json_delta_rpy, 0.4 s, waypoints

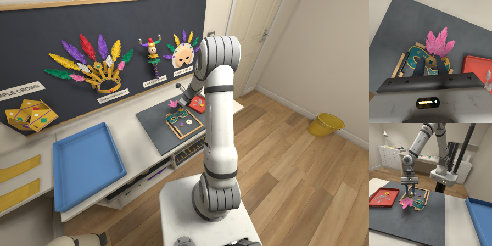R 642 23 109, 34 42 -84, 78 -63 0, 29. Camera -2 132 708, 62 -15 -77, -24 -97 0

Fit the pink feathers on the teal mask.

{"arm": {"position": {"x": 37.5, "y": -29.2, "z": -21.5}, "rotation": {"roll": 0.0, "pitch": -0.1, "yaw": -0.9}, "grip": 0.22}}
